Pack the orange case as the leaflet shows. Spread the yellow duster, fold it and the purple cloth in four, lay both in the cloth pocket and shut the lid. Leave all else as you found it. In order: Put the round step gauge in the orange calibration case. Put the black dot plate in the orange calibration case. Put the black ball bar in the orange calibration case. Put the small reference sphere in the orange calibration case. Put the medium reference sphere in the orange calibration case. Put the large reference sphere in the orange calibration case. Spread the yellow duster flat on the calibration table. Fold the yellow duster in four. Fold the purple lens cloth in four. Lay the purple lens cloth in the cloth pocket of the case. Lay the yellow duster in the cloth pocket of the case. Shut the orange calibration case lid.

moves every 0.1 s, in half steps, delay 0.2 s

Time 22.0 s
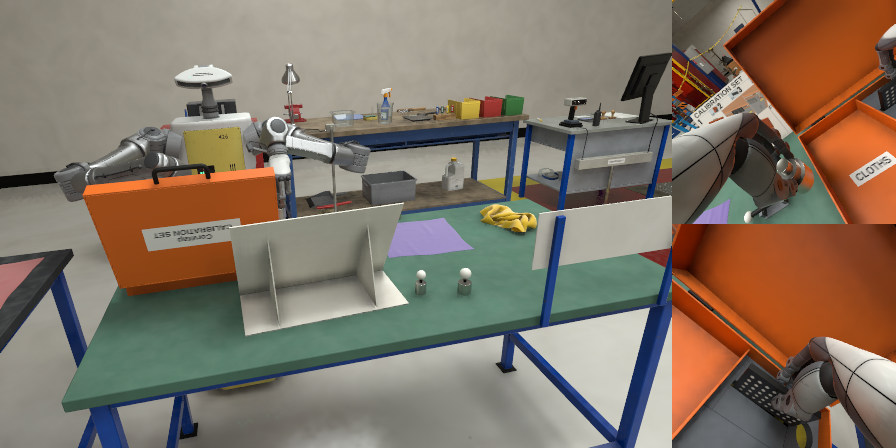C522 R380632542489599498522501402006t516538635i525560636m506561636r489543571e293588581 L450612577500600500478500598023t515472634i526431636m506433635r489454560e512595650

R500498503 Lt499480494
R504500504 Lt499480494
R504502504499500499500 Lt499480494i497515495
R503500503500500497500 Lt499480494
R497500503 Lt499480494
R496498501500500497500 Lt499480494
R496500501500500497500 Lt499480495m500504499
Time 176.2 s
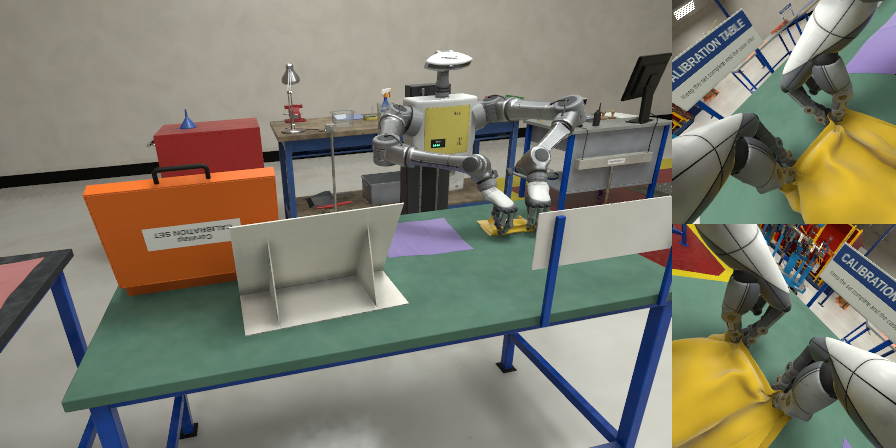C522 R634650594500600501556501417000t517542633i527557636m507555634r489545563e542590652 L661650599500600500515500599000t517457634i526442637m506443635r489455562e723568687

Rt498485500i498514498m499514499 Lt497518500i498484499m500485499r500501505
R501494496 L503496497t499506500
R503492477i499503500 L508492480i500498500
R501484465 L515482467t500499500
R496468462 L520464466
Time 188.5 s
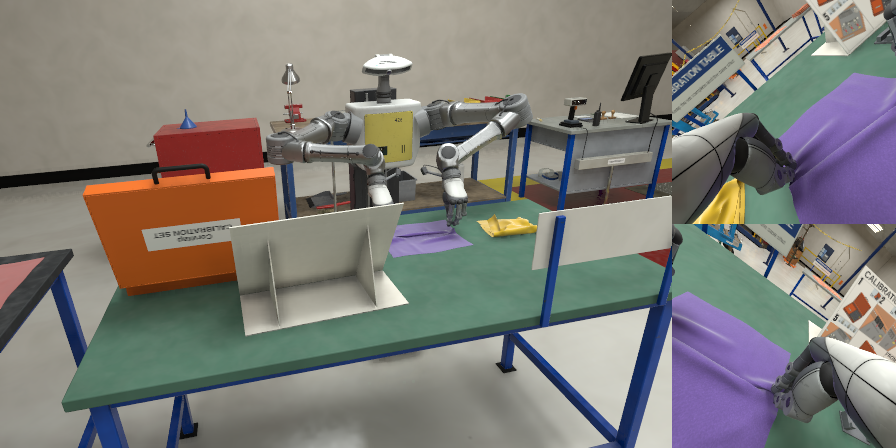C522 R536645595501600500512500401000t517543632i526554636m506554634r489545565e447581637 L593645602500600500488500599000t517456634i526447635m506446635r489456568e664563669

R506494497499496501500t498491501i502515502m501513502r500499503 L500494506499496501500t498512501i502484503m501487502r500500501
R508492494499494501500t496475502i503531503m501528503r500499505 L500492506499494501500t496526501i502472502m501478501r500500504
R508490494500494500500t495469501i502530500m500531501r500499505 L501490507499492501500t495530500i501469500m500476500r500500504
R507492496500496500500i499519499 L500492506500494500500i499479498m500483499r500500503
Rt498490500i498510498m500511499 Li499487498m500487499
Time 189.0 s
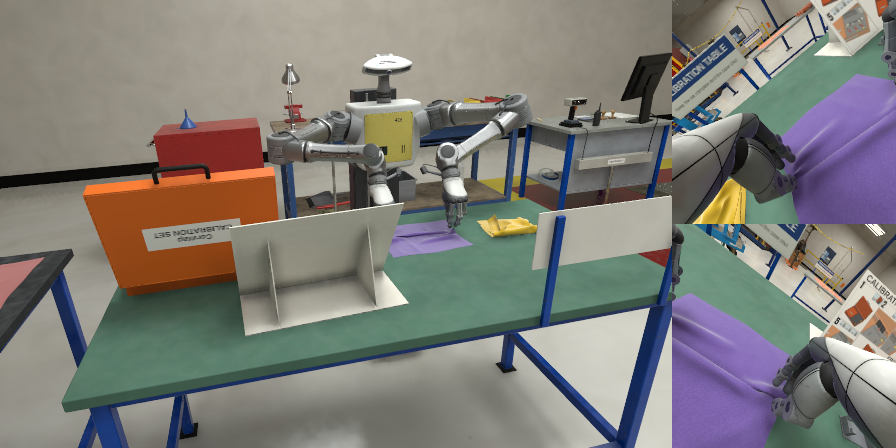C522 R537644594500600500516500401039t514523634i529579638m507577637r489544570e448580637 L593644603500600500484500599038t514478635i528422638m506425636r489456570e664563669

Lt500502500i499497499
Li499499499
Rt500501500i499500500 Li499501499
hold
Rt500502500 Lt500499500
Rt500501500i500499499
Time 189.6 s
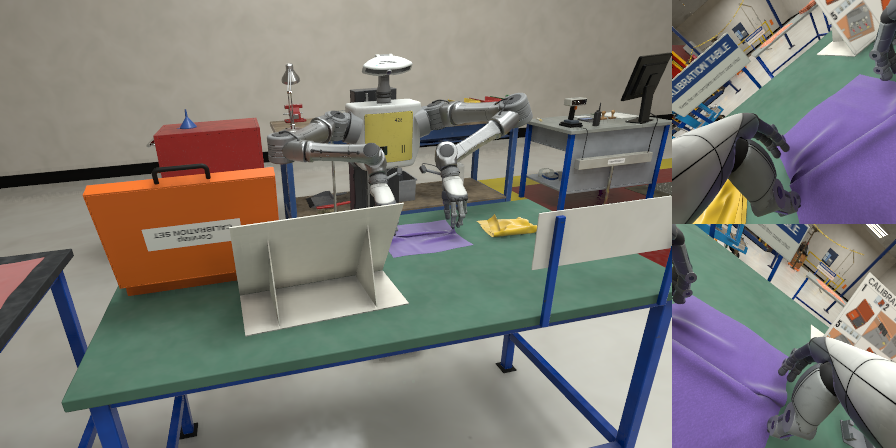C522 R538643593500600500516500401058t513514634i526588636m507588635r489543571e448580637 L593643603500600500483500599058t513486634i526412635m506412635r489456571e664562669

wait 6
R503514500t500503500i500497500m500497500 L499516501t500497500i500503500m500503500
R504530499499498499500t501505500i500495500m500495500 L497532500t501495500i500505500m500505500
R506538497m500495500 L497540500497500500500i500505500
R503534497497500500500t501504500i500495500m500495500 L500534500t501496500i500505500m500505500e491526492
R501526501t501504500i500496500m500495500 L500526503t501496500i500505500m500505500
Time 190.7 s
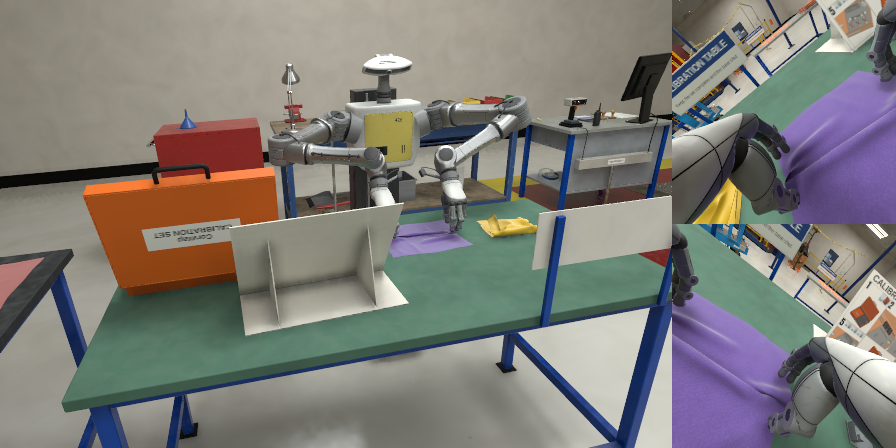C522 R538648593500600500517500401051t513517634i526584635m507584635r489543571e448582636 L592648603500600500483500599051t513483634i526415635m506416635r489456571e663565668

R500516503i500496500m500495500 L500516503i500505500m500505500
R500508503t501504500i500496500m500495500 Lt501497500i500505500m500505500
Rt501504500i500496500m500495500 Lt500497500i500505500m500504500
Ri500496500m500495500 Lt500497500i500505500m500504500
Rt501505500i500496500m500495500 Lt501496500i500505500m500504500
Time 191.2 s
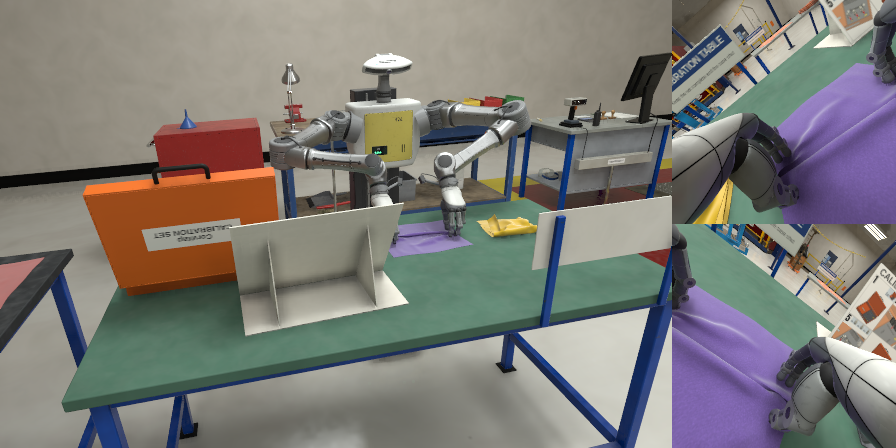C522 R538652593500600499517499401039t514521634i526577635m507576635r489543571e449585636 L592652603500600499483501599038t514478634i526424635m506424635r489456571e663569667

Ri500496500m500495500 Li500505500m500504500
Rt501505500i500496500m500495500 Lt501495500i500506500m500504500
Rt501506500i500496500m500495500 Lt501495500i500506500m500504500
Ri500496500m500494500 L501502501t501495500i500506500m500504500
Rt501506500i500496500m500494500 Lt501495500i500506500m500504500
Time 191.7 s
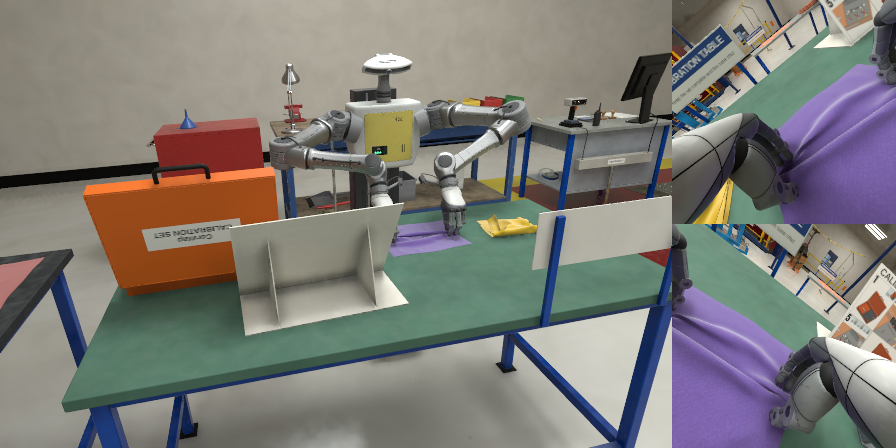C522 R538652593500600499517499401030t514524634i526571635m507569636r489543571e449585636 L592652603500600499483501599029t514475634i526430636m506430635r489456571e663569667

Rt501506500i500496501m500494500 Lt501495500i500506500m500504500
Rt501507500i500496501m500494500 Lt501495500i499507499m500504500
Rt501507500i500495500m500494500 Lt501495500i499507499m500505500
Rt501508499i500493499m500494499 Lt501495500i500506500m500505500
Rt501508499i500493499m500494499 Lt501494500i500504500m500505500
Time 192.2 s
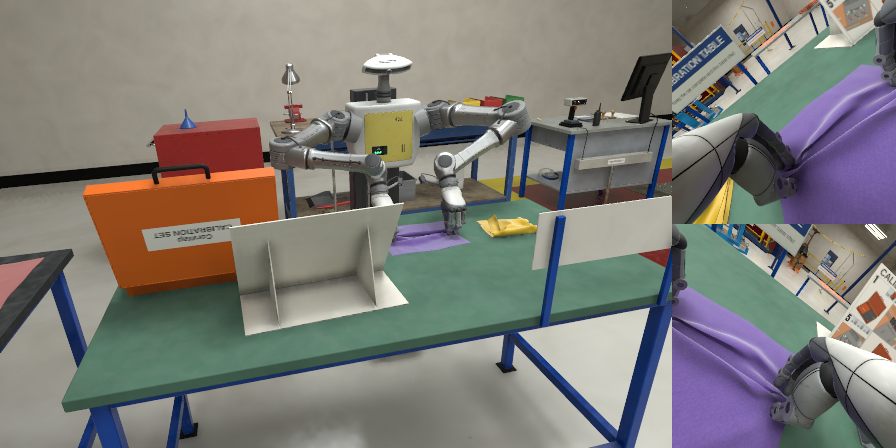C522 R538652593500600499517499401015t515530635i526564636m507559636r489543571e449585636 L592652603500600499483501599015t515470634i525441635m506437635r489456571e663569667

Rt501508500i499494500m500494500 Lt501494500i500505500m500505500
Ri499495500 Lt501492500i500506499m500505500
Rt500502500i500495500 Lt502491499m500505500
Rt500501499i500494499 Lt502490499m500505500
Rt502515496i499495498m499494497r500500499 Lt502489499m500505500
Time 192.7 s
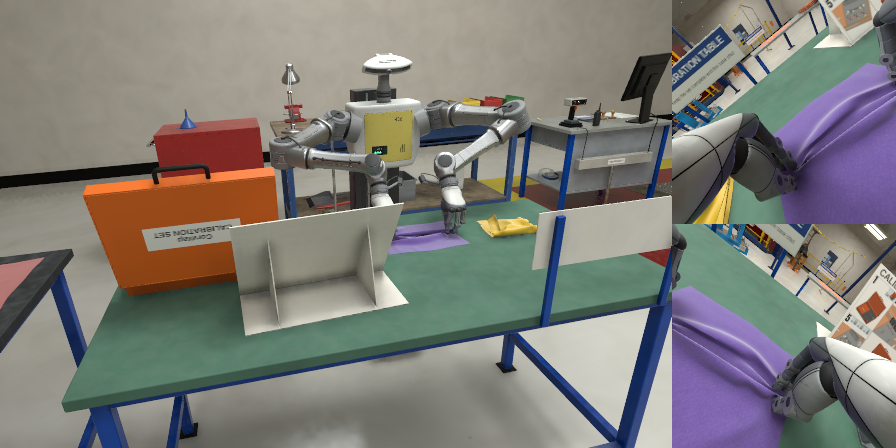C522 R538652593500600499517499401002t516536635i525556636m507552636r489543571e449585636 L592652603500600499483501599006t515468636i526447636m506444635r489456571e663569667

R500502503t503526491i497491496m499490494r500500497 L503502500
R500488503t504535486i496489494m498486491 L500490500t501492498m500501499
R501472501t504533486r500500497 L500474500t502482495i497507498m500506497r500500499
R501460501501498501500t504533486r500500497 L500462500500500500500t503472490i495512495m499511494r500500497
R501458504t504532486r500500497 L500458503t505464485i494516493m498516491
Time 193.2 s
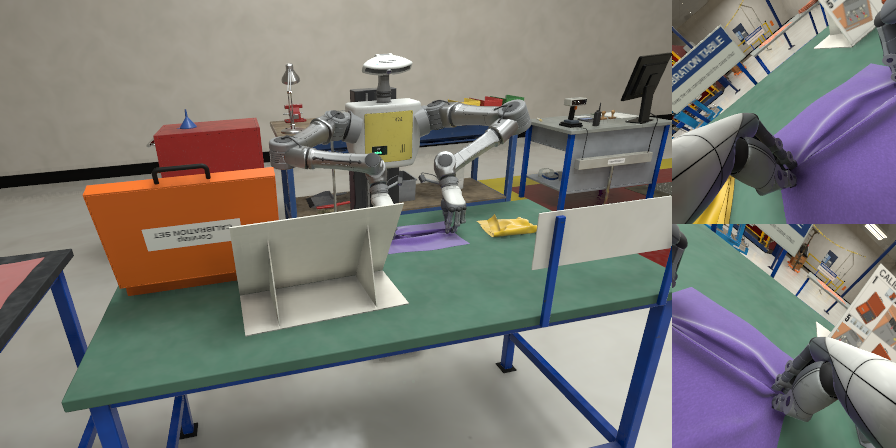C522 R538650592500600499517499401000t517539635i526554635m508552636r489543568e449584636 L592650603500600499483501599000t516463636i527447635m507447636r489456571e663567667

R501472504501500499500t504532486i495486494r500500497 L499472504503500500500t504465485r500500497
R501488501t504532486r500501497 L500488503t504466485r500500497
Rt504532486r500501497 Lt504466485r500500497
Rt504532486i499484493r500501497 Lt504466485r500500497
Rt504532486 Lt504466485r500499497
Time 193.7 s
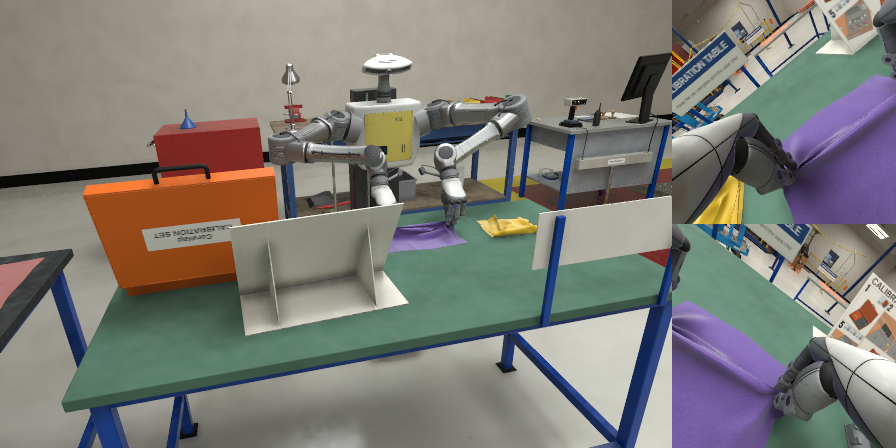C522 R539645593501600500517500402000t517540635i522556636m507551636r489544563e449581636 L592645603500600500483500599000t517461635i526447635m507448636r489456566e663564668

Rt504532486r500501498 Lt504466485r500499497
Rt504532486 Lt504466485r500499497
Rt504532486r500502499 Lt504466485
Rt504532486 Lt504466485r500499498
R500496503t504532486 L500498503t504466485
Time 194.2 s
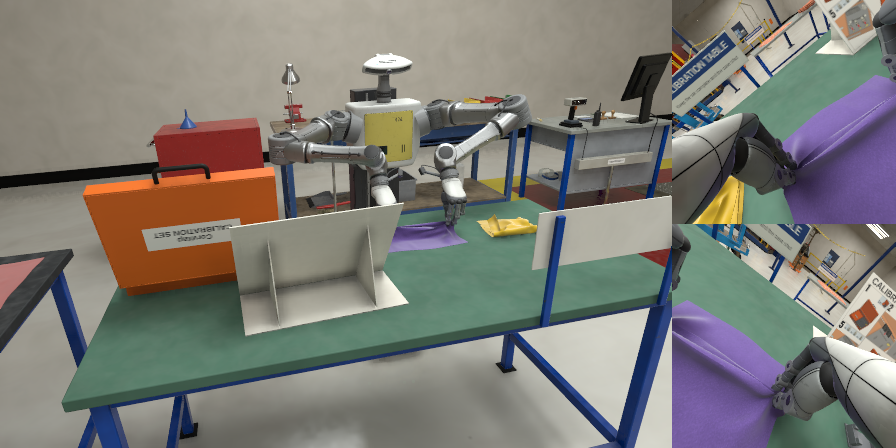C522 R539645593501600500518500402000t517540635i526554635m507552636r489546560e449581636 L592645603500600500483500599000t517461635i526447635m507448636r489455562e663563668

R494484503501496501500t504531486 L492486514499496499500t504466485r500498499
R489468503501490501500t504531486 L480470528499490499500t504466485e484480493
R480450503500484500500t504532486 L465448544500482500500t504466485e472464489
R476436504500478500500t504532486 L455434557500476500500t504466485e463454486
R476428501500472500500t504531486 L446428565500472500500t504466485e452446483
R483426497500466500500t504531486 L442428569500468500500t504466485
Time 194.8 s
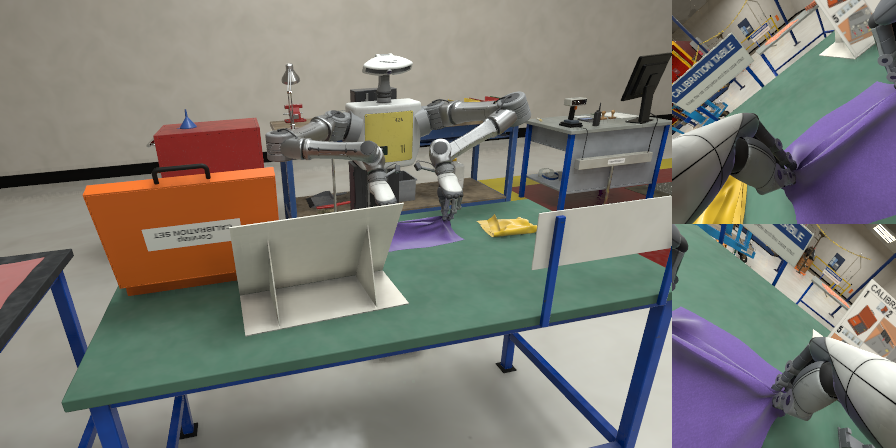C522 R536638593500600500525500403000t517540635i526554635m507552636r489547560e444575639 L587638609499600499474500597000t517461635i526447635m507448636r489453560e659557666

R490430493500462500500t504531486 L439432569501464499500t504466485
R496434487500462500500t504531486 L441434568501462499500t504466485
R508456480501464499500t504531486 L455458554503464497500t504466485
R525486472501470499500t504531486 L477486534503468497500t504466485
R544526465500478500500t504531486 L509524506503476500500t504466485
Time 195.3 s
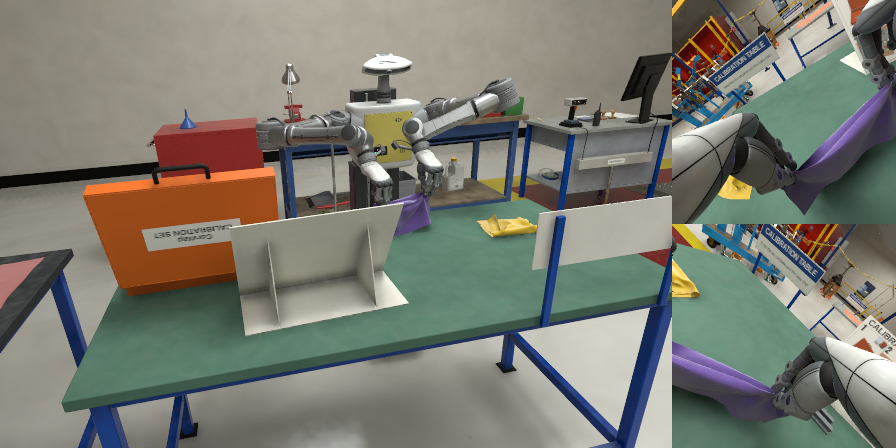C522 R533620591499600500554500416000t517540635i526553635m507552636r489547560e438569643 L573621625499600498447501585000t517461635i526447635m507448636r489453560e642545662

R555554459500488500500t504531486 L532552482501486501500t504466485e510532493
R562568457500494500500t504531486 L549570467t504466485
R562572455499496499500t504531486 L555570462500496500500t504466485
R564574453t504531486 L559572460t504466485
R564574453t504531486 L564572456t504466485
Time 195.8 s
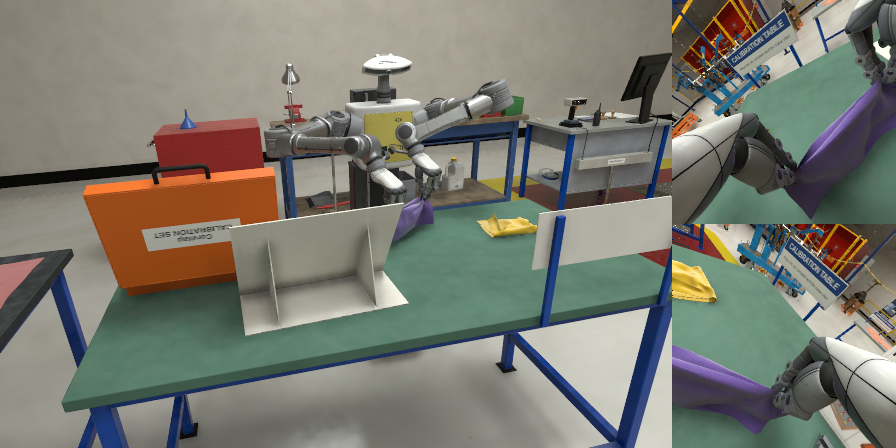C522 R545630580499600501565501424000t517540634i526553635m507552636r489547560e451579635 L578631623500600500435500576000t517461635i526447635m507448636r489453560e644552660

R562566457t504531486 L564566456t504466485
R558558462497500500500t504531486 L559558460t504466485e531540508
R545544469t504531486 L548544469t504466485e521528507
R534534474t504531486 L537532474t504466485
R520520486t504531486 L523518486t504466485
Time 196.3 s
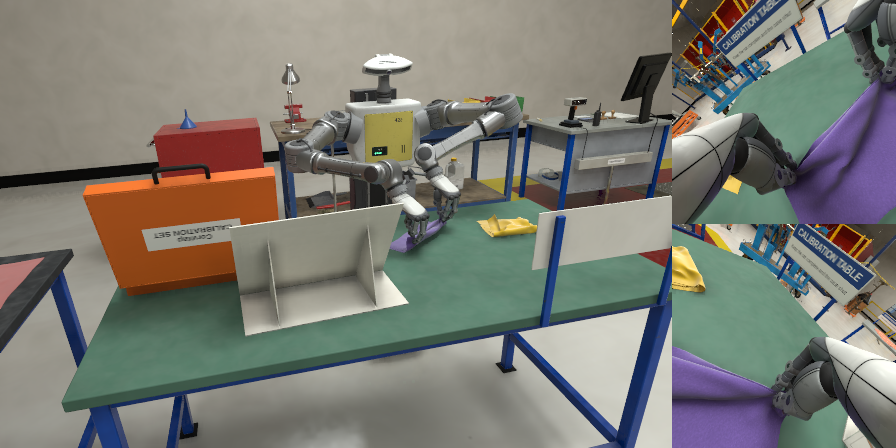C522 R560647569499600501566501425000t517540634i526553635m507552636r489547560e469589629 L592647612500600500434500575000t517461635i526447635m507448636r489453560e653563662

Rt504531486 L510506496499500499500t504466485
Rt504531486 Lt504466485
Rt504531486 Lt504466485
Rt504531486 L499498501t504466485
Rt503529488i496489495m498488492 Lt504469487i496514494m498512492r500501501
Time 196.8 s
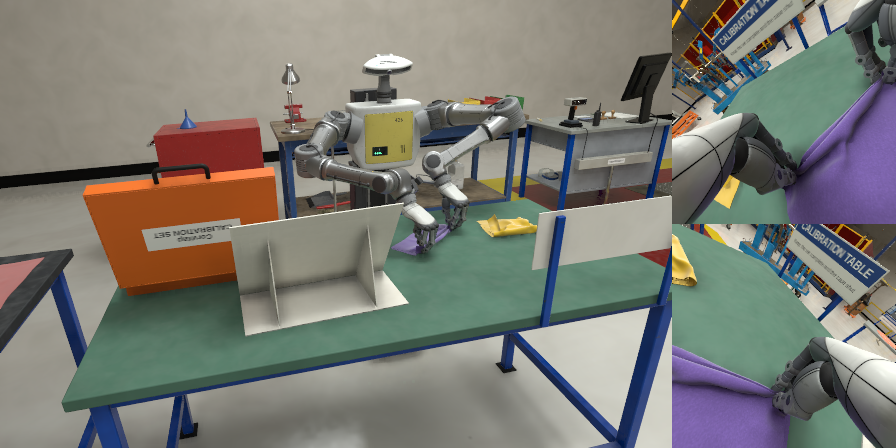C522 R563651566500600500566500425000t517540634i526553635m507552636r489547560e472591628 L596651609500600500434501575000t517461635i526447635m507448636r489453560e654564662

R500496503t501514494i499501499m499500497r500498504 L500496503t501484493i499501499m499500496r500502504
Rt499496499i500513501m500513499r500497507 L500496503t499503498i499487501m500487499r500501507
Rt498487500i500513500m500519500r500498506 Lt498512499i498479501m500483500r500503508
Rt497483501i500517500m500519501r500499506 Lt497516501i498480499m500481501r500502507
Rt498488501i500511500r500499505 Lt498511501m500489501
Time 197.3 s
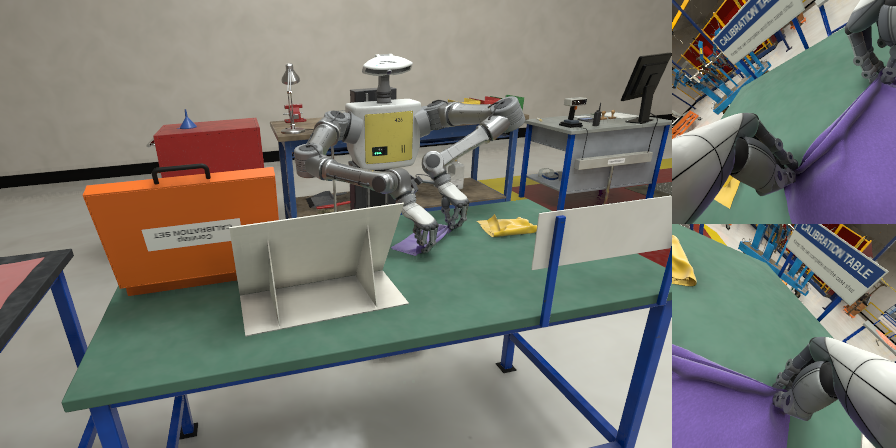C522 R563651566500600500566500425002t517541633i526561636m507559634r489544565e472590628 L596651609500600500434501575001t517459633i526442636m507441634r489455566e654564662

R503496500500502500500t499496500i500506500m500504500 L503498500500502500500i499496500
R508496497500508500500i500501500r500500502 L508496497500508500500t500500499
R513494493500512500500t500501500m500499500 L513496493500512500500t500499500
R516494493500514500500 L514496491499514501500
R514494491500514500500 L516494490499514501500
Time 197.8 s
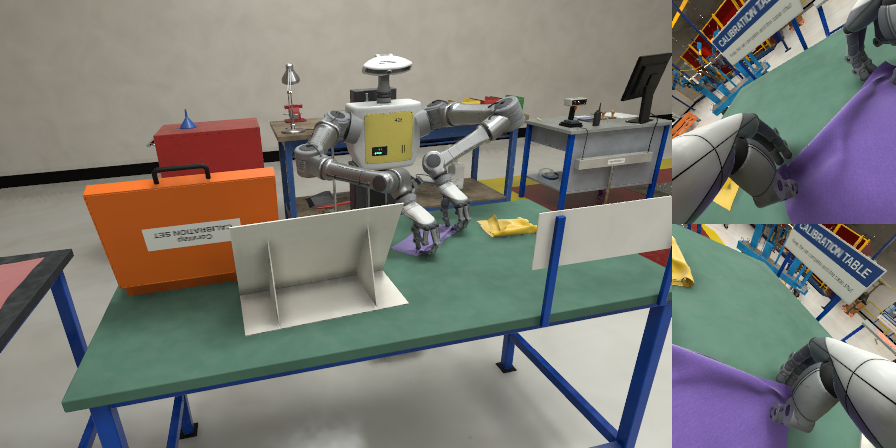C522 R564651565500600500564500423031t515527634i526574636m507574635r489543571e474590628 L597650608501600500437500577030t515473634i525426636m507426636r489457571e656564663

R514494491499514501500 L516494493500514500500
R514492491499514501500 L514492491500514500500
R514488491499516501500 L514490491500516500500
R514482491500518500500 L514482491499518501500
R513474493500520500500 L513472493499520501500
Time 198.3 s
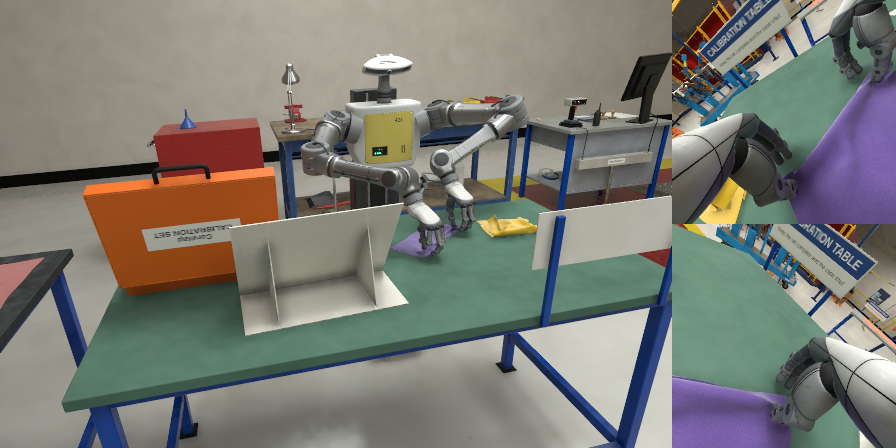C522 R568649563499600500553501415030t515528634i526574636m507574635r489543571e480588627 L601649606500600500447500585029t515472634i525426636m507426636r489457571e660563666

R511468494499520499500 L510468496500520500500e516478516
R508468497497518500500 L507468496500518500500e516476516
R504476499499514501500 L506476497500512500500e511484511
R503486500 Le504496504
hold
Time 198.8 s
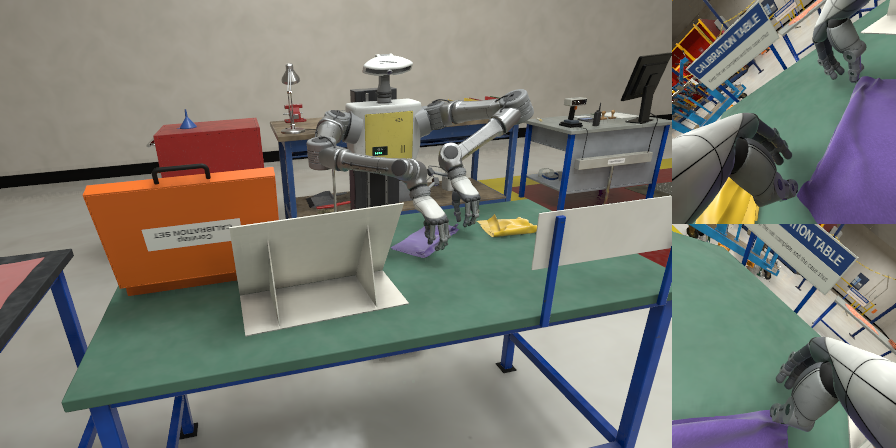C522 R571644561500600500540500408030t515528634i526574636m507574635r489543571e484583626 L603644604500600500460500592029t515472634i525426636m507426636r489457571e665558670

hold
hold
hold
R487494518t500499500i500501500m500501500 L493494499499510501500t500501500i500499500
R472490537501498499500t499495500i500505500m500505500 L486490494499520501500t499504500i500496500m500496500
